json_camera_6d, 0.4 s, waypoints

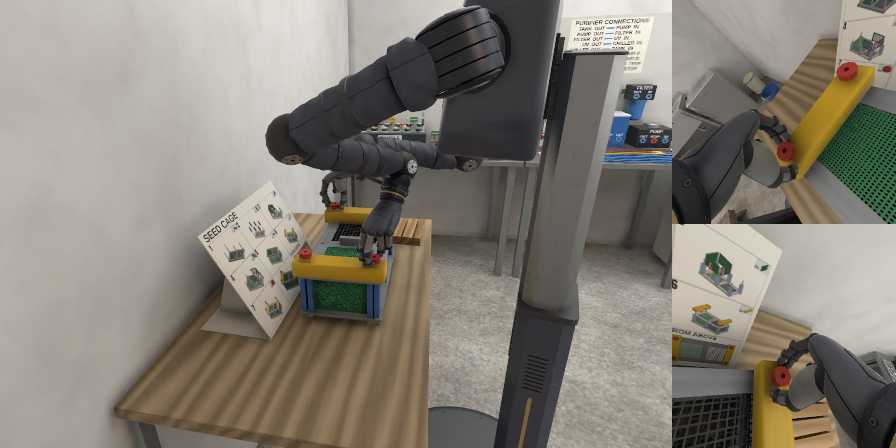R -4 -64 1318, 4 92 40, -77 -23 60, 38, tips 14 21 124, 24 72 125, 6 74 125, -10 42 59, -22 39 54. L 90 77 980, 3 92 40, 56 -35 75, 39, tips 15 -20 124, 24 -73 125, 6 -73 125, -10 -42 59, -22 -42 54. Base. Camera 647, -3 -92 -40
{"right": {"position": [-0.004, -0.064, 1.318], "rotation": [-0.636, 0.332, -0.696, -0.770, -0.226, 0.596], "gripper": 0.038, "thumb": [0.014, 0.021, 0.124], "index": [0.024, 0.072, 0.125], "middle": [0.006, 0.074, 0.125], "ring": [-0.010, 0.042, 0.059], "little": [-0.022, 0.039, 0.054]}, "left": {"position": [0.090, 0.077, 0.980], "rotation": [-0.826, -0.202, 0.526, 0.563, -0.347, 0.750], "gripper": 0.039, "thumb": [0.015, -0.020, 0.124], "index": [0.024, -0.073, 0.125], "middle": [0.006, -0.073, 0.125], "ring": [-0.010, -0.042, 0.059], "little": [-0.022, -0.042, 0.054]}, "base": [0.000, 0.000, 0.000]}

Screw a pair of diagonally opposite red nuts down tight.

{"right": {"position": [-0.004, -0.065, 1.318], "rotation": [0.123, 0.387, -0.914, -0.992, 0.083, -0.098], "gripper": 0.037, "thumb": [0.014, 0.021, 0.124], "index": [0.024, 0.073, 0.125], "middle": [0.006, 0.074, 0.126], "ring": [-0.010, 0.039, 0.065], "little": [-0.021, 0.039, 0.057]}, "left": {"position": [0.091, 0.078, 0.979], "rotation": [-0.989, 0.086, -0.121, -0.145, -0.394, 0.908], "gripper": 0.037, "thumb": [0.015, -0.020, 0.125], "index": [0.024, -0.073, 0.126], "middle": [0.006, -0.073, 0.125], "ring": [-0.010, -0.039, 0.064], "little": [-0.021, -0.040, 0.059]}, "base": [0.000, 0.000, 0.000]}
